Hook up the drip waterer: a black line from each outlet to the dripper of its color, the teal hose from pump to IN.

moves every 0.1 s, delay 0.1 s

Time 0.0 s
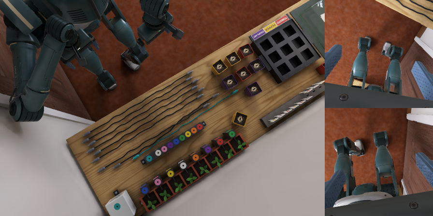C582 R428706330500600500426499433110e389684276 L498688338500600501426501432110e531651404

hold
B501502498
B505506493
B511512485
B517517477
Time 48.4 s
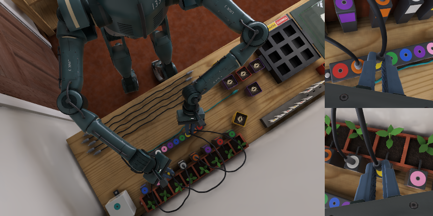C582 R513734212554577465445501416011e427685281 L536746256507576436401500489011e585678339

hold
hold
hold
R500506499 L500506499
R500511498 L501511499
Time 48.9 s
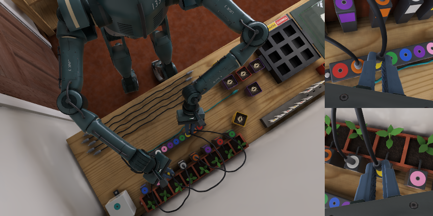C582 R513733212554577465445500416011e427685281 L536746256507576436401500489011e585678339

R500513499 L501513499
R500510500 L501510500
R500509500 L500509500
R500508500 L500509500
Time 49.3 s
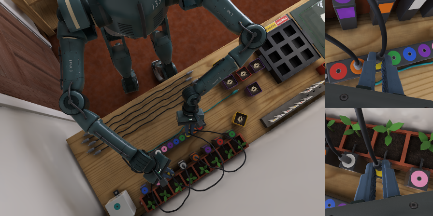C582 R513738212554577465445500416011e428688281 L536750256507576436401500489011e585681339

R500508500500500501500 L500509500501500500500
R500510500 L501510500e497500497
R500514500501500502500 L501514500502500500500e495502496
R499517500502500503500 L501517500504500500500e496505496
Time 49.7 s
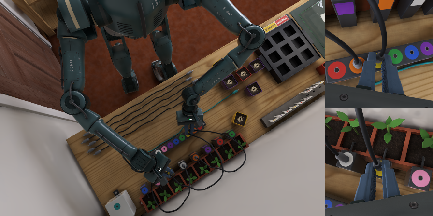C582 R513740212554576464445500416011e428689281 L536752256507576435401500489011e584682338

R499519500503500503500e508503500 L501519500
R499522500503500504500 L501523501505500501500
R499524501 L501525501
R498526501504500504500 L500527502
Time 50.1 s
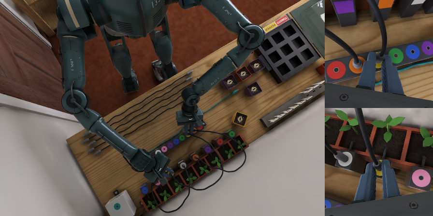C582 R513741212553577464445499416011e430689281 L536753256507576436401500489011e584682338

R497527501 L500525502506499500500
R497525502 L500524503
R496523502 L501524504
L501524505
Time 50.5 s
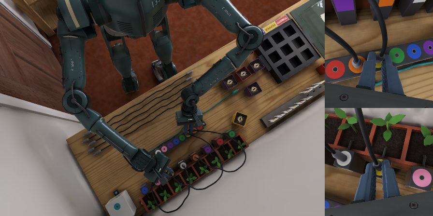C582 R513742212554576464445499417011e430690281 L536754256508576436401500488011e583683337

R495523503 L500524506
hold
hold
R497517502503499504500 L501517503505500501500
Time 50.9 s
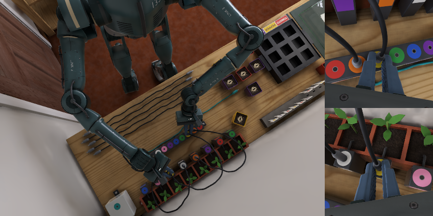C582 R513742212554576464445500417011e429690281 L536754256508576435401500489011e583683337

R499510501502499503500 L501511501504500501500
R500505500502500502500 L501505500503500500500
R500501500501500501511 L501501500501500500511
R500500500501500500500 L501500500
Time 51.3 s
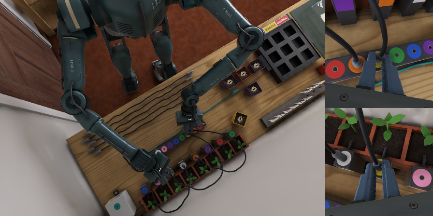C582 R513742212554576464445500417011e429689281 L536754256508576436401500489011e584683338

hold
hold
R499498501 L499498501
R493489505 L499489507
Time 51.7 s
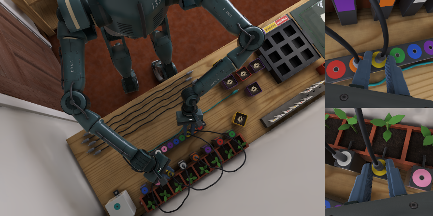C582 R513742212554577465445500416022e428689281 L536754256508576436401500489022e584683338

R485477509 L499477516
R477466513 L498465525
R472459516e463474503 L498460531501501500500e516473518
R469458517502497503500 L499460531504504500500e513469519
